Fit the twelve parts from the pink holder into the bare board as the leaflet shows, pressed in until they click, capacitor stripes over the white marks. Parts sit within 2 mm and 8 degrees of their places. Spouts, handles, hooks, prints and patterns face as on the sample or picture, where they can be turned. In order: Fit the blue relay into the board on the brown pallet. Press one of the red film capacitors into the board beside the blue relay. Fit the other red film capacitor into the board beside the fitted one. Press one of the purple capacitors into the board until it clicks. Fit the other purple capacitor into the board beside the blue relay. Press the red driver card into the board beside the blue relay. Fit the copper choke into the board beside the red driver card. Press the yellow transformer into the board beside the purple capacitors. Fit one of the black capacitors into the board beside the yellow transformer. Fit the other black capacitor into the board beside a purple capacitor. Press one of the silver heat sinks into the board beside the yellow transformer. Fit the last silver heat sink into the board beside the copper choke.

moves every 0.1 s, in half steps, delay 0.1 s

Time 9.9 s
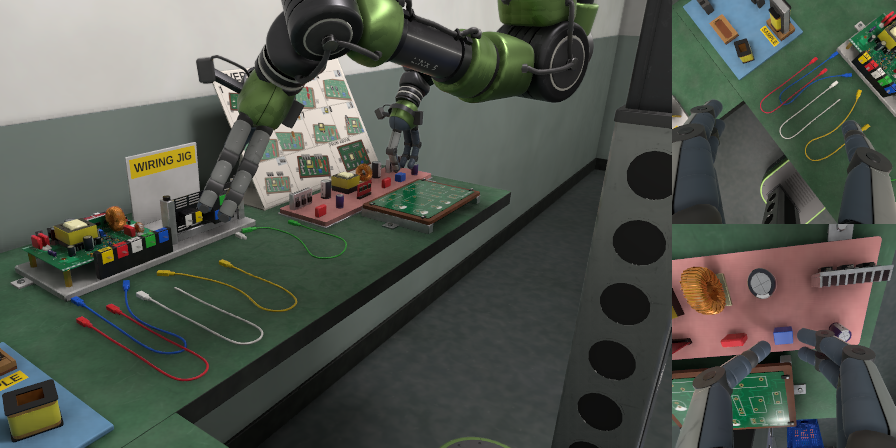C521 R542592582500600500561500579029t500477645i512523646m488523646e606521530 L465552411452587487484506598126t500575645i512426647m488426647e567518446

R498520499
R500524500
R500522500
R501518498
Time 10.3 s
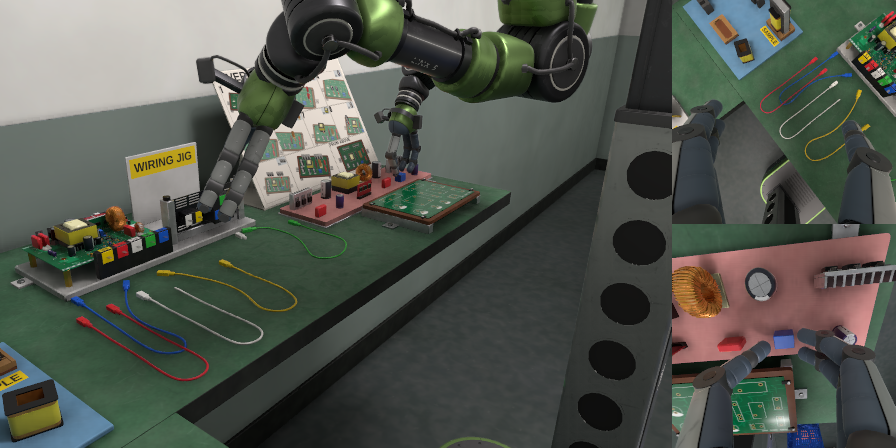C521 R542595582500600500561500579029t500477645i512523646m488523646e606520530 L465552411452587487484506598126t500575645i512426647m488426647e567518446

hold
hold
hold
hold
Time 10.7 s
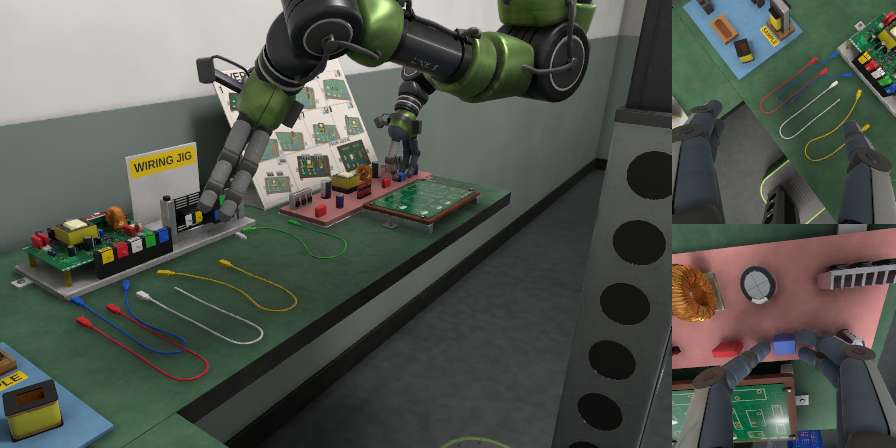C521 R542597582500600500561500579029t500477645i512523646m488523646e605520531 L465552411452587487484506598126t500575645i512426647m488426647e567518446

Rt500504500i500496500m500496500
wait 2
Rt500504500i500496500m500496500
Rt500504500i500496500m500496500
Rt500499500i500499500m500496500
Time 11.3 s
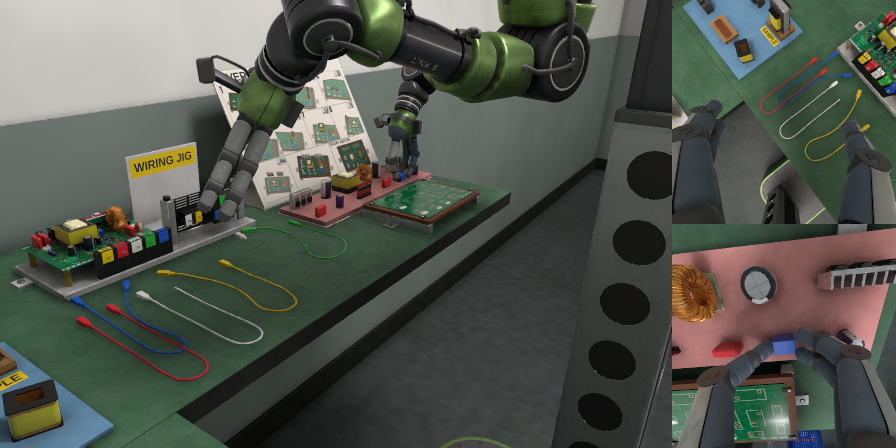C521 R542597582500600500561500579021t500481645i512519646m488519646e605520531 L465552411452587487484506598126t500575645i512426647m488426647e567518446

Rt500502499i500499499m500499499
Rt500505498i500497499m500497499
Rt500508497i500495498m500497498
Rt500506498i500496499m500497499
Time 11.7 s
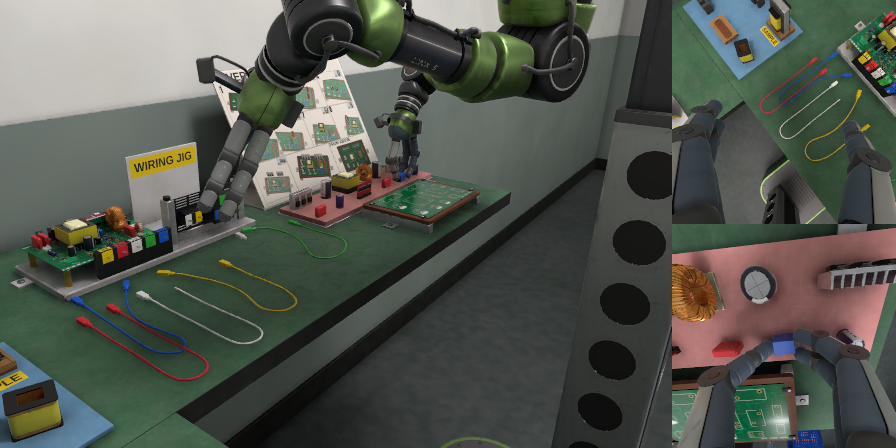C521 R542597582500600500561500579020t500481645i512518646m488518646e605520531 L465552411452587487484506598126t500575645i512426647m488426647e567518446

R502496501m500496499
R502492501
R503484499
R501476498i500495499
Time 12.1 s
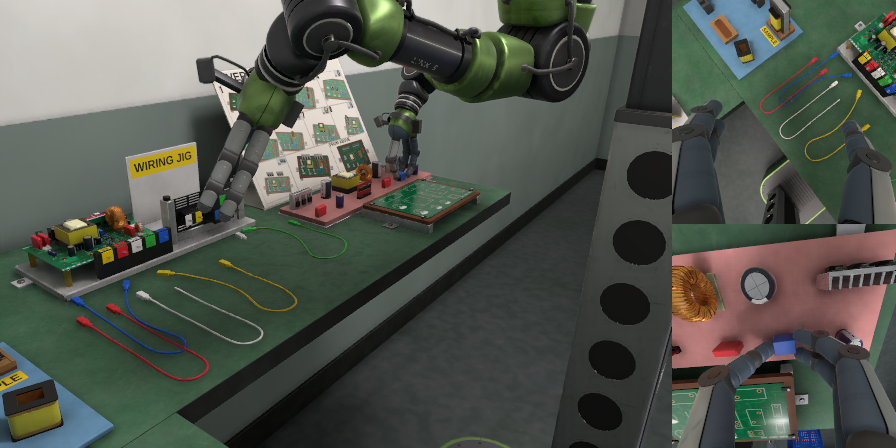C521 R542596582500600500561500579019t500482645i512518646m488518646e605520531 L465552411452587487484506598126t500575645i512426647m488426647e567518446

R501470498
R501466498
R503472499m500495498
R503480499i500495498
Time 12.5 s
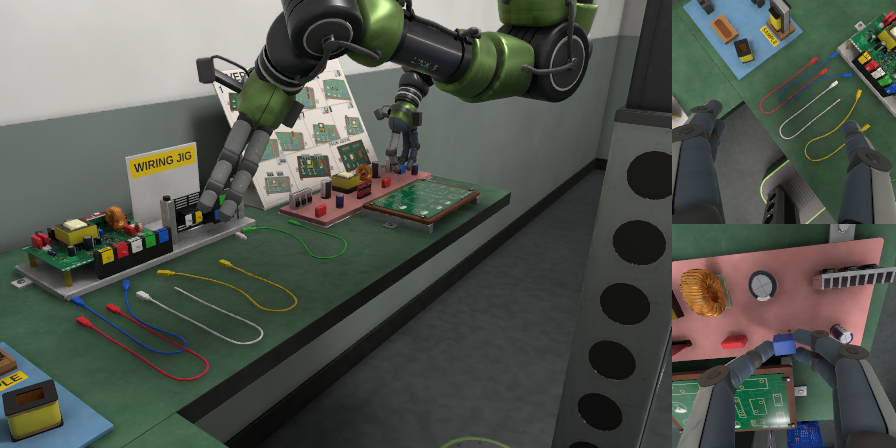C521 R542592582500600500561500579019t500482645i512518647m488518646e606521530 L465552411452587487484506598126t500575645i512426647m488426647e567518446

R503488499t500506498
Ri500494498
hold
hold
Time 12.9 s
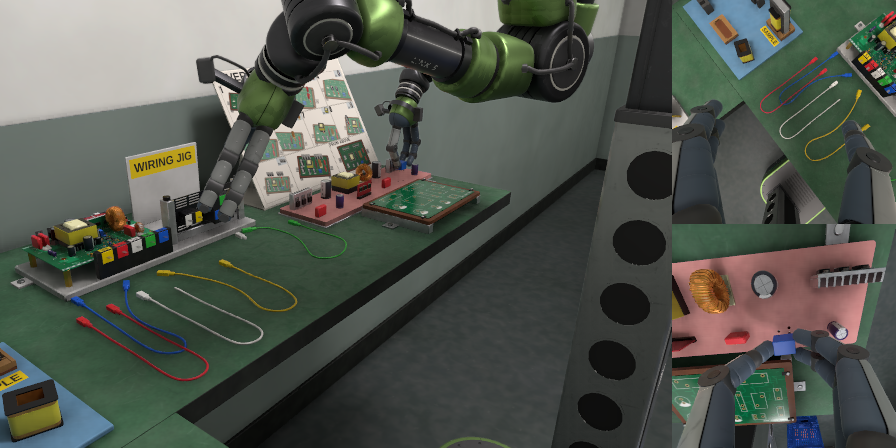C521 R542590582500600500561500579019t500482645i512518646m488518646e606521529 L465552411452587487484506598126t500575645i512426647m488426647e567518446

R504494495506494507500
R506490490511482511500t500507498m500494498
R515486478515458515500
R522484468520432515500
R529488456523404512500
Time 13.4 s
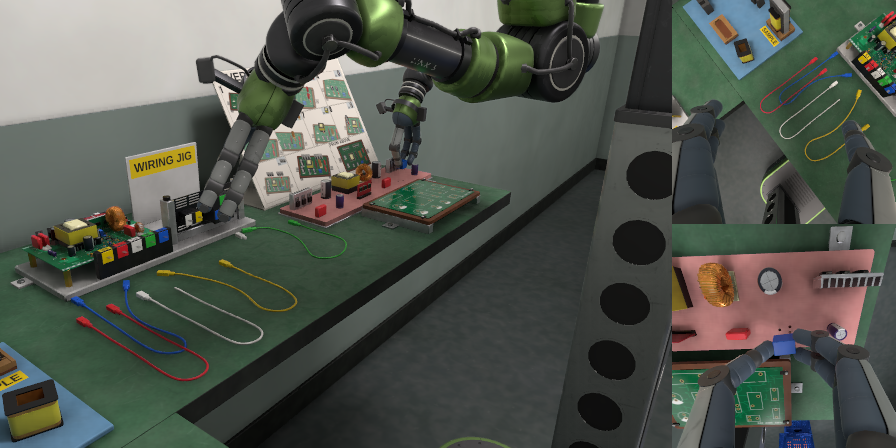C521 R543589581495600505554499584019t500482645i512518646m488518646e609521526 L465552411452587487484506598126t500575645i512426647m488426647e567518446

R533492447527386509500
R537494442534378507500
R538496440538376507500
R540496441540376502500
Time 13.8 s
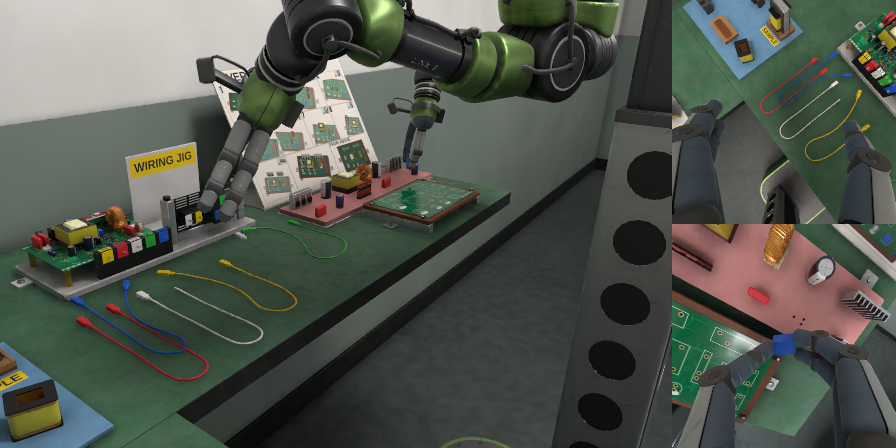C521 R548587573483598514496485599019t500482645i512518646m488518646e615521519 L465552411452587487484506598126t500575645i512426647m488426647e567518446

R540496441539376495500
R537496442536378487500
R537498442534378481500
R536500444527378477500
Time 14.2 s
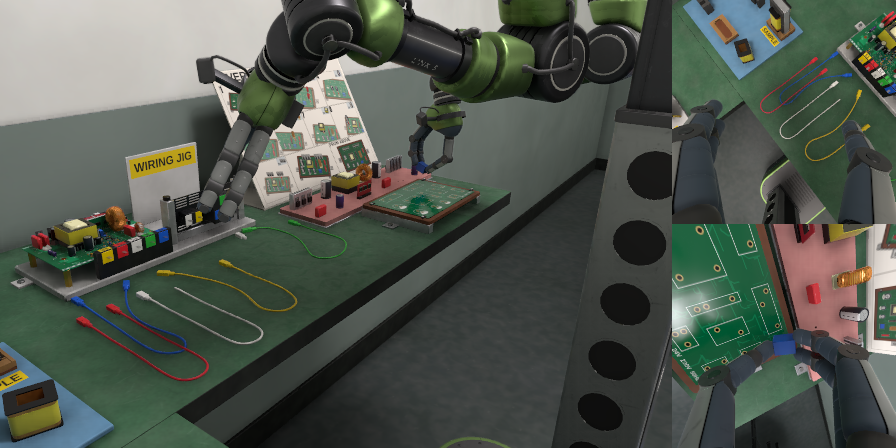C521 R554586563471594519432466565019t500482645i512518646m488518646e625520511 L465552411452587487484506598126t500575645i512426647m488426647e567518446

R536502445521376470500
R533502447515376465500
R533504447511376463500
R533504447507378466500
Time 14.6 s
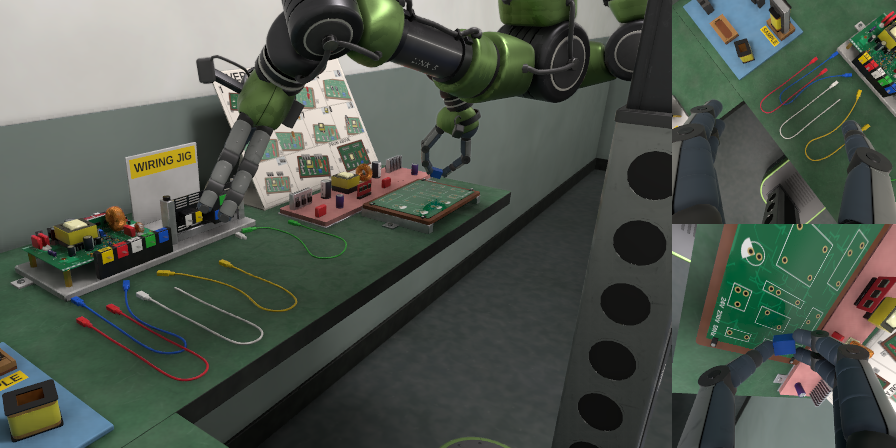C521 R560587553475596512403475498019t500482645i512518646m488518646e634519511 L465552411452587487484506598126t500575645i512426647m488426647e567518446

R532506448505382472500
R528510458499402476500
R522514468496426479500
R512516481494456482500
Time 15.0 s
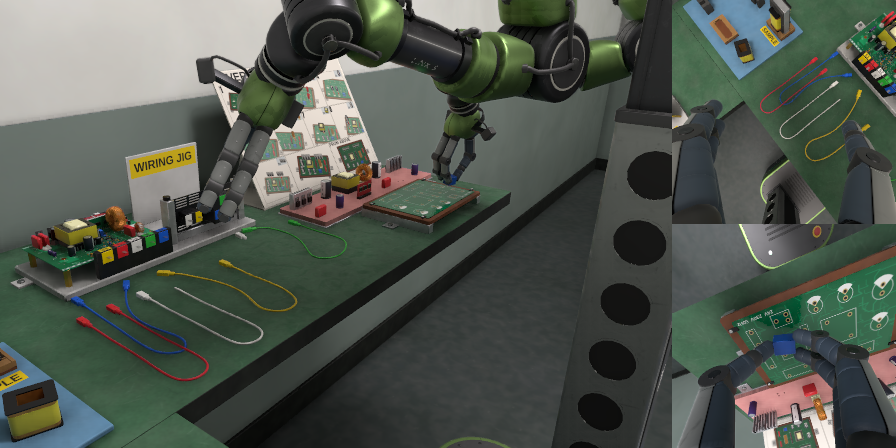C521 R565588544488599502425492435019t500482645i512518646m488518646e642517514 L465552411452587487484506598126t500575645i512426647m488426647e567518446

R506514490495478487500
hold
hold
R500500500
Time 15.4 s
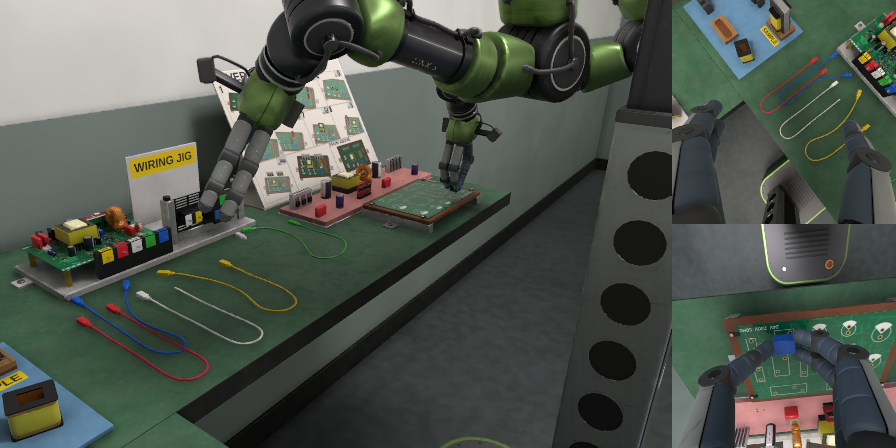C521 R567590542497600498439496421019t500482645i512518646m488518646e641517515 L465552411452587487484506598126t500575645i512426647m488426647e567518446

hold
hold
hold
hold
hold
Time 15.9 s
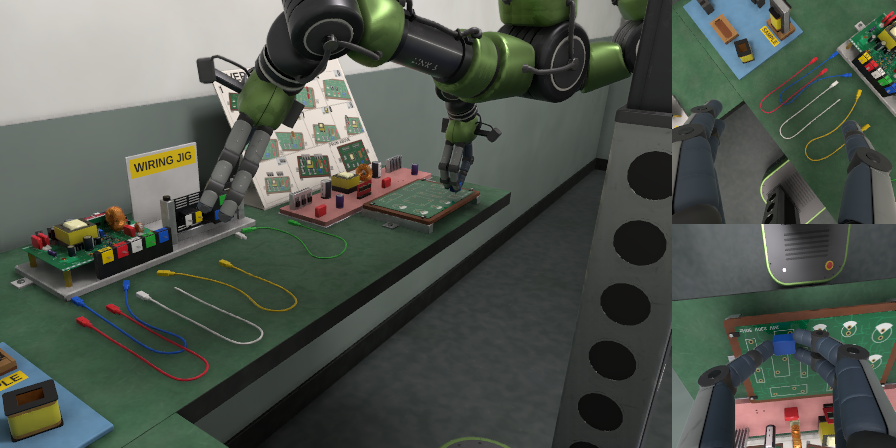C521 R567590542497600497439496421019t500482645i512518646m488518646e641517515 L465552411452587487484506598126t500575645i512426647m488426647e567518446

R498502499501502498500
R498504499499504497500
R498508499
R500512500
R501514498
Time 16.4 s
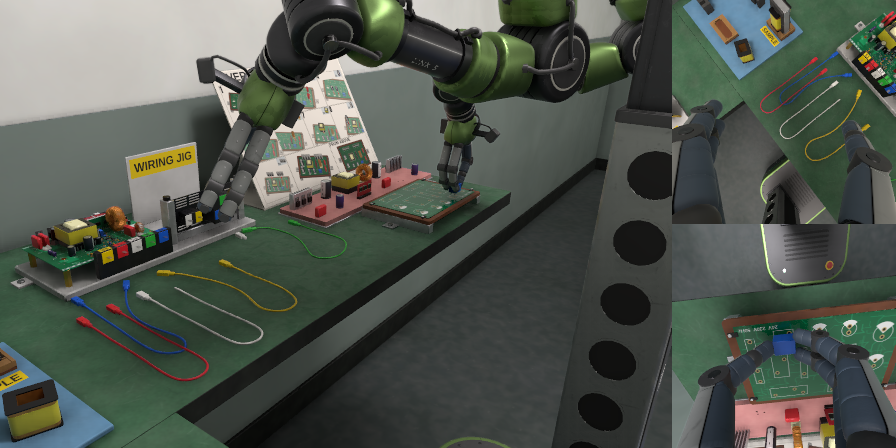C521 R567591542498600497437497422019t500482645i512518646m488518646e640518516 L465552411452587487484506598126t500575645i512426647m488426647e567518446

R503512499
hold
hold
hold
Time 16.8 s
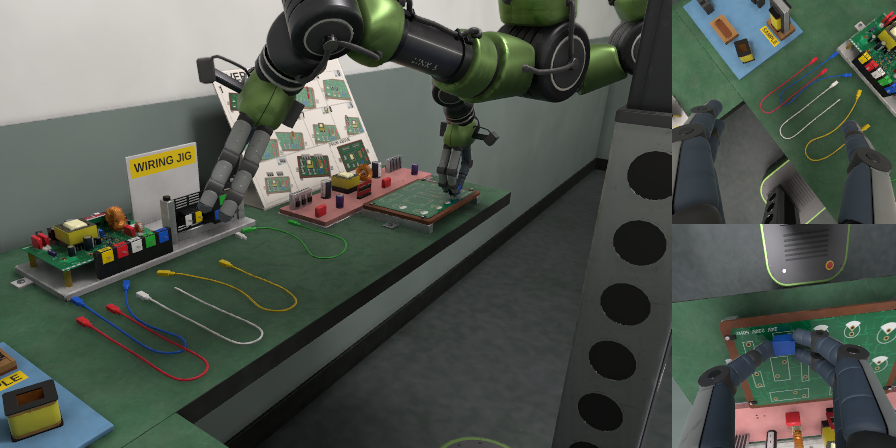C521 R567592542498600497437497422018t500482645i512518646m488517646e639518516 L465552411452587487484506598126t500575645i512426647m488426647e567518446

R500508500t500513495i500489496m500490497
R502512501t500521491i500482493m500483494
R502516501497500501500t500523489i500480492m500482493
R503520499497500503500m500482493
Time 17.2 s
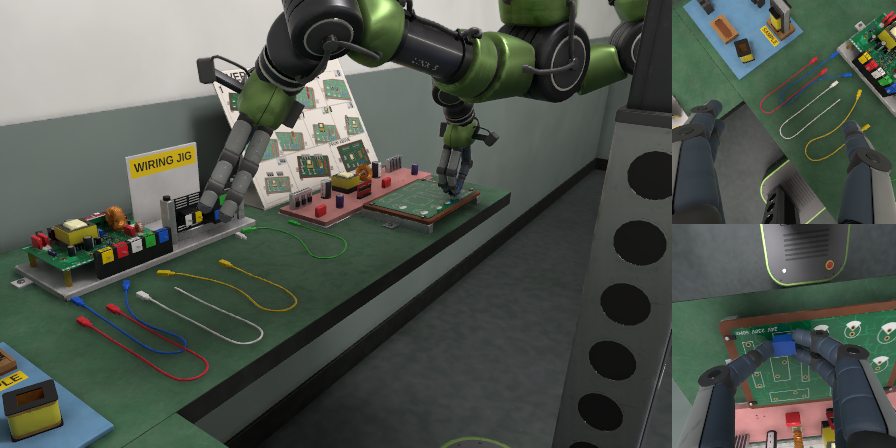C521 R566593542498600497437497422017t500483644i512517646m488517645e639518516 L465552411452587487484506598126t500575645i512426647m488426647e567518446

R504524500494500504500t500522490
R504528500t500522490i500481493
R504528500495500502500
R503528499
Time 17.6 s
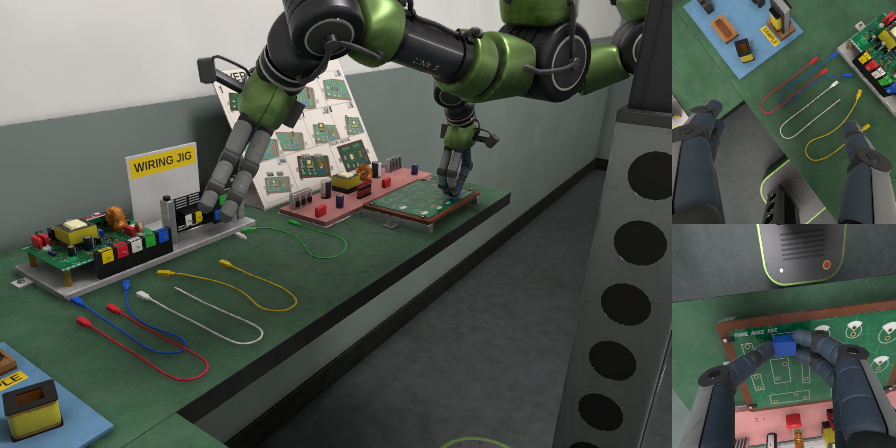C521 R567594542496600495437493423016t500484643i512517645m488516645e640518515 L465552411452586487484506598126t500575645i512426647m488426647e567518446

R503524499
hold
hold
R503514499
R503506499
